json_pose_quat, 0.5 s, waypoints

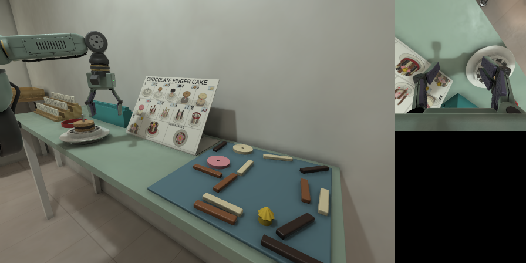R 614 102 135, 0 1 -100, -50 87 1, 88. Base. Camera 82 -474 295, 89 33 -32, 35 -94 2
{"arm": {"position": [0.614, 0.102, 0.135], "rotation": [0.000, -0.259, 0.966, 0.003], "gripper": 0.088}, "base": [0.000, 0.000, 0.000]}

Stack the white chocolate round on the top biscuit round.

{"arm": {"position": [0.614, -0.101, 0.104], "rotation": [-0.001, -0.259, 0.966, 0.000]}}
